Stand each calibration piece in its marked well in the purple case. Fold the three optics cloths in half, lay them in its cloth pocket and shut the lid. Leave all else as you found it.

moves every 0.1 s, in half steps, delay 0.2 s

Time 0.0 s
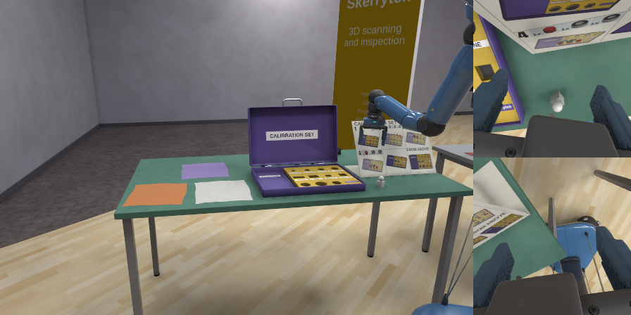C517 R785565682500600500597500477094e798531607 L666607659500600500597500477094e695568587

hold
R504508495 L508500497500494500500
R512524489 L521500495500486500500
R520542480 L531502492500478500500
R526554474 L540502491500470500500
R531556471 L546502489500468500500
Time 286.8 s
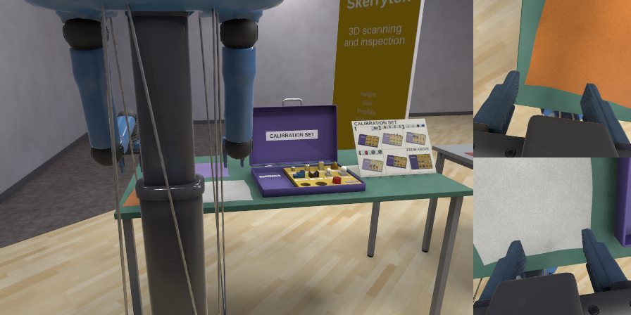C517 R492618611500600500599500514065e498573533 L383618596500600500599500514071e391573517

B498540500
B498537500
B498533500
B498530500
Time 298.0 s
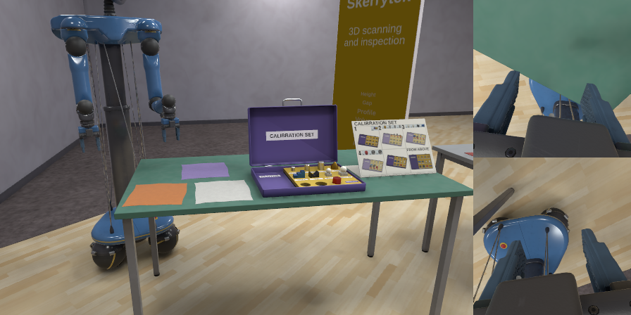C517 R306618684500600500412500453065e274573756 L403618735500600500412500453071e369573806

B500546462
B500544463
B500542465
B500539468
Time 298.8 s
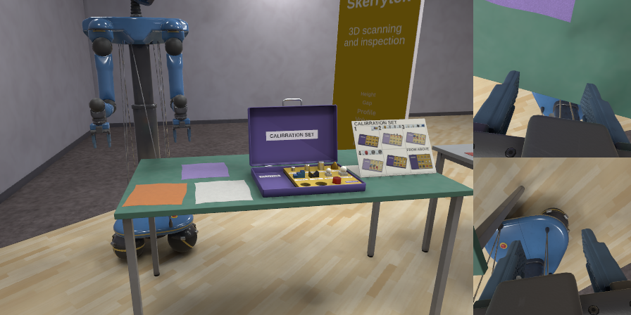C517 R313618703500600500403500474065e298573780 L420618730500600500403500475071e403573807

B500524480
B500521482
B500518485
B500514488
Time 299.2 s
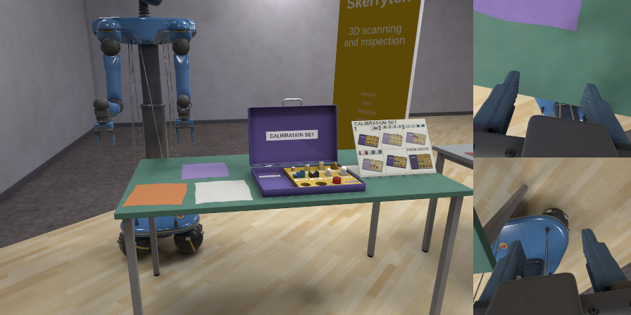C517 R316618708500600500402500481065e307573786 L424618728500600500402500482071e413573806

B500511491
B500508493
B499505496
hold
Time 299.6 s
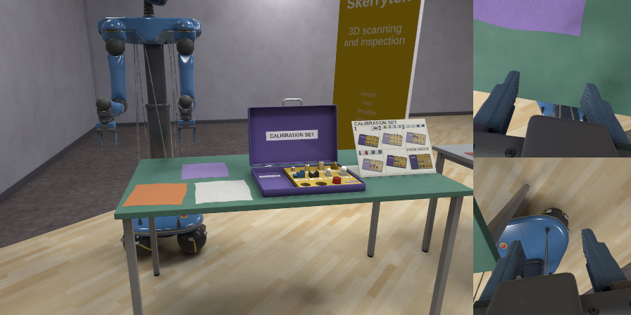C517 R318618711500600500401500485065e312573789 L427618726500600500401500485071e419573805

B500502500
B501506500
B500511500
B500515500
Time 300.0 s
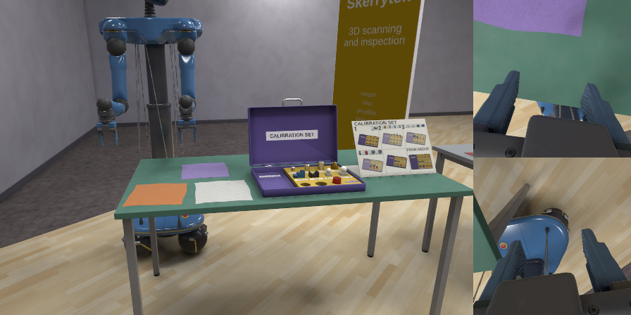C517 R318618711500600500401500486065e313573790 L427618726500600500401500486071e420573805

B500518500
B501522500
B501526500
B500529500
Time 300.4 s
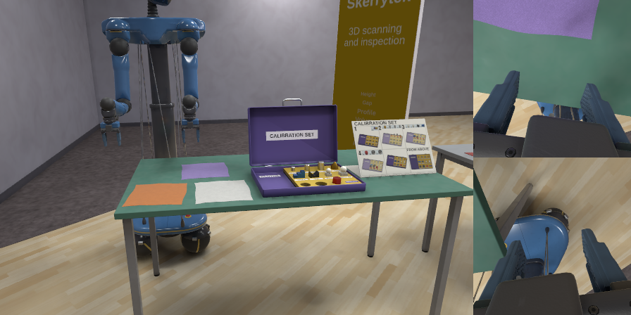C517 R324618712500600500401500486065e319573790 L433618727500600500401500486071e426573805

B500532500
B501536500
B501540500
B500543500
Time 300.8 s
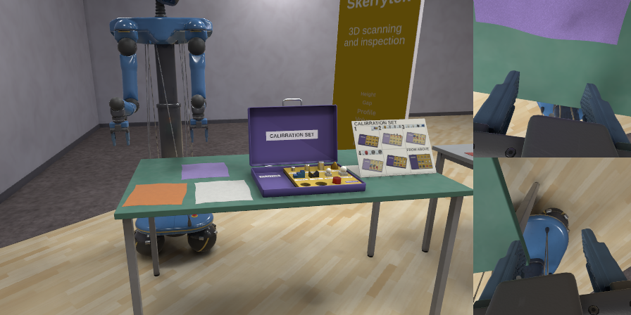C517 R337618713500600500401500486065e332573792 L446618728500600500401500486071e439573807

B500546500
B501548500
B501551500
B501553500
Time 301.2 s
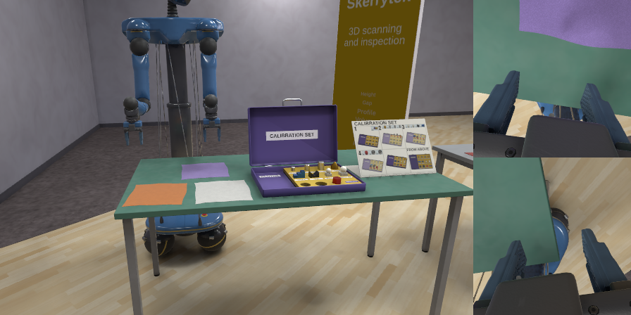C517 R356618716500600500401500486065e351573794 L465618731500600500401500486071e458573809

B501555500
B501557500
B501559500
B501560500
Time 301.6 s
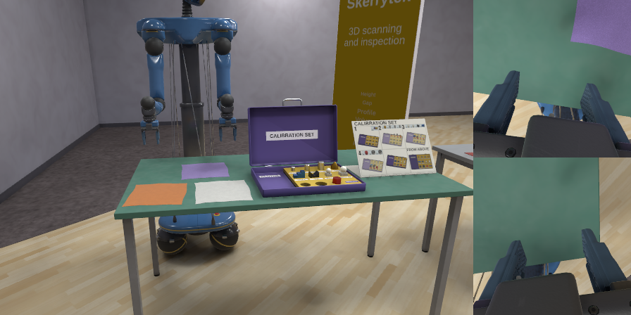C517 R379618719500600500401500486065e374573797 L488618734500600500401500486071e481573812

B501561500
B501563500
B501564500
B501564500
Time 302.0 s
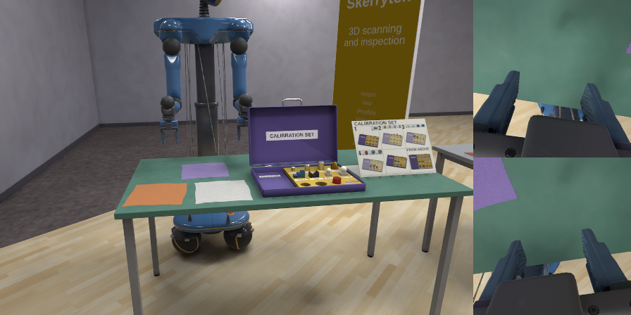C517 R406618722500600500401500486065e401573800 L515618737500600500401500486071e508573815

B501564500
B501564500
B501565500
B501565500
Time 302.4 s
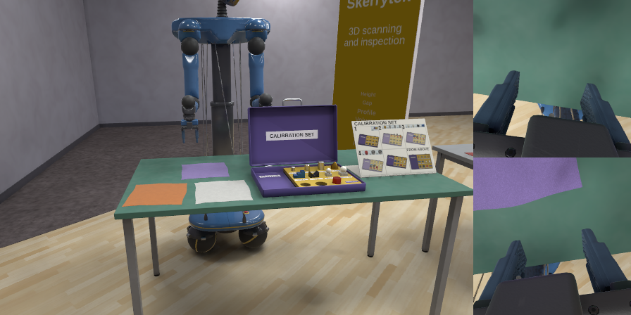C517 R435618725500600500401500486065e429573804 L544618740500600500401500486071e536573819

B501563500
B501562500
B501561500
B501560500
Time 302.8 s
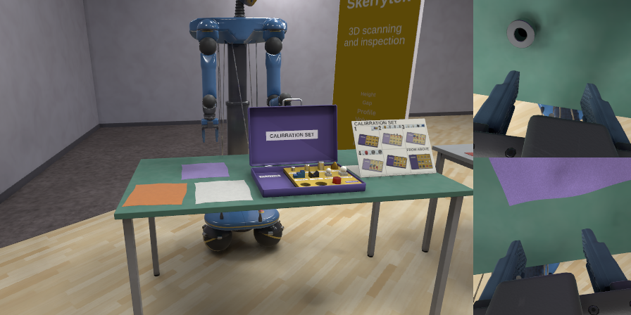C517 R463618729500600500401500486065e458573807 L572618744500600500401500486071e565573822

B501559500
B501557500
B501554500
B501552500
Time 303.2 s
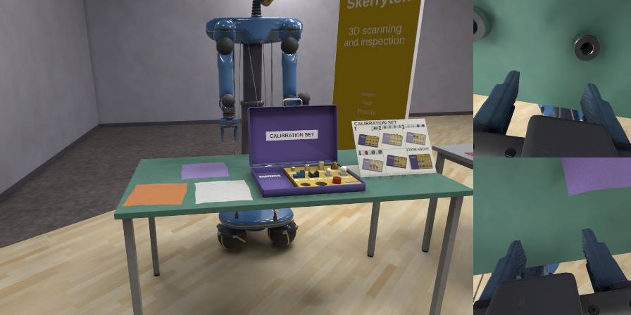C517 R490618732500600500401500486065e485573810 L599618747500600500401500486071e592573825

B501550500
B501547500
B500544500
B500541500
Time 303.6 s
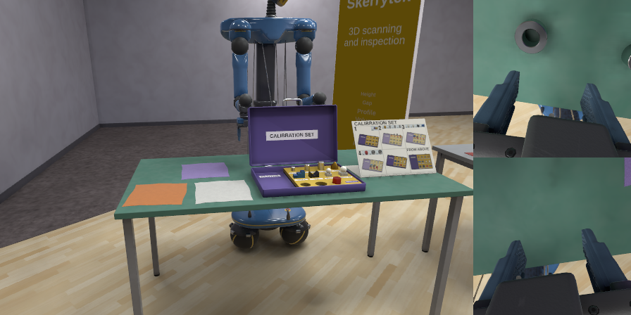C517 R514618735500600500401500486065e508573813 L623618750500600500401500486071e615573828

B501538500
B501535500
B500532500
B500528500
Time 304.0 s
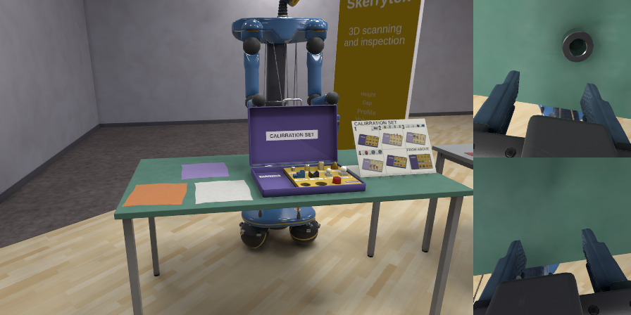C517 R532618737500600500401500486065e527573815 L641618752500600500401500486071e634573830

B501524500
B501521500
B500517500
B500513500
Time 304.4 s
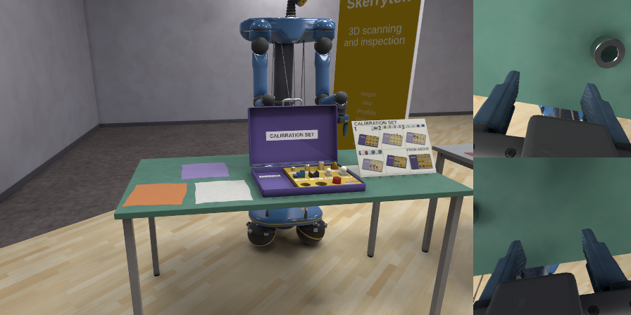C517 R545618739500600500401500486065e539573817 L654618754500600500401500486071e646573832

B500509500
B500505500
hold
hold
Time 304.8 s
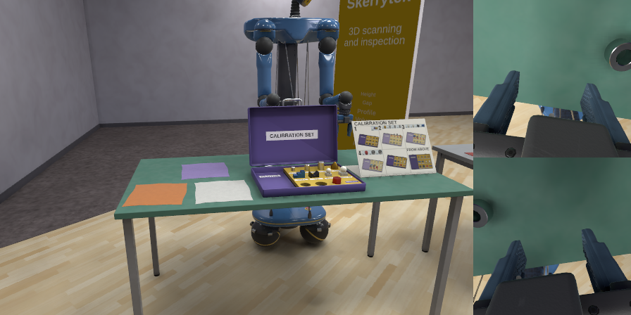C517 R551618739500600500401500486065e545573818 L660618754500600500401500486071e652573833

R512506499 L485506496
R530514501 L471514491
R544520500 L461520486
R553524499 L454524484
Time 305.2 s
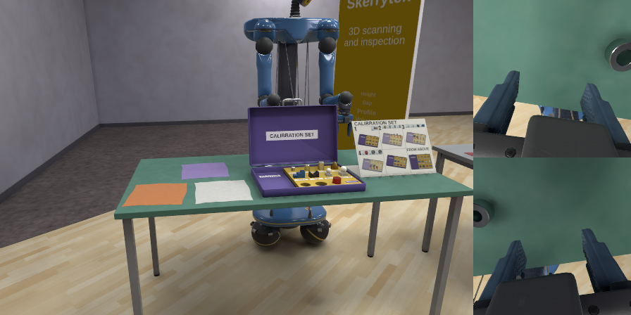C517 R552619739500600500401500486065e546573818 L659619754500600500401500486071e653573833

R556524499 L448526483
R554526501 L447526484
R555526498 L447524484
R555524498 L448524483
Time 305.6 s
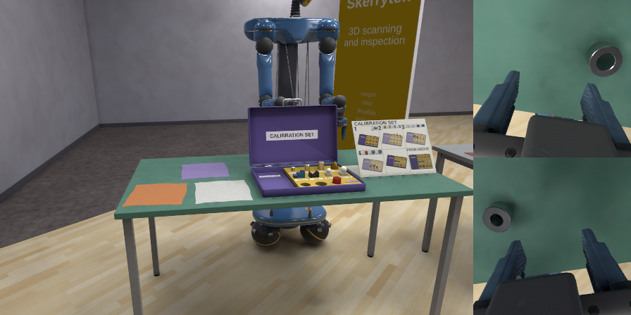C517 R564624739499600501401499486065e548573817 L649624751500600500401500486071e651573830

R556524499 L450526484
R552528500 L452528485
R542532500499502498500 L462534488
R532538500 L471538491
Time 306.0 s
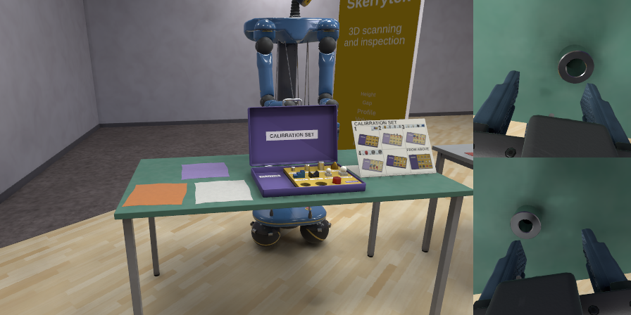C517 R576630739499600501401500486065e551573814 L637630747500600500401500486071e648572826

R518544502 L482542496
R508546501 L492546499
R503538500 L497538500
R500528500 L500528500
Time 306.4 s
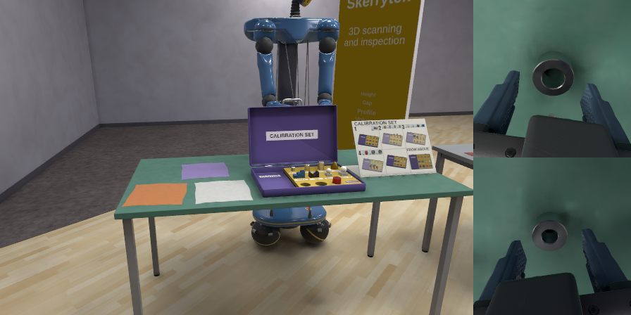C517 R583639739500600500401500487065e553572812 L631639745500600500401500486071e647571823

R500514500 L501514502
R500504500
L500500500
L500500500
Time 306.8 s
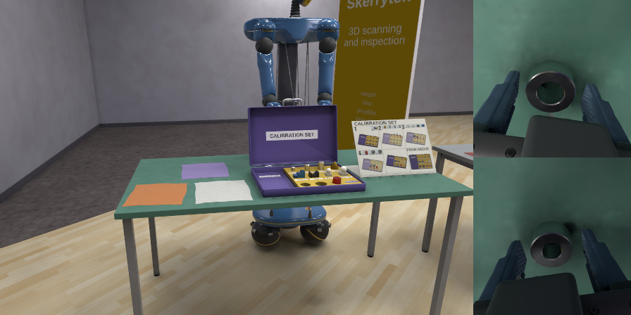C517 R583645739500600500401500487065e553572811 L630645745500600500401500486071e646571822

R498500501500500500460 L500500500500500500460
R500500500500500500460 L500500500500500500460
R500498500500500500460 L500498500500500500460
hold
L501500502500500500460
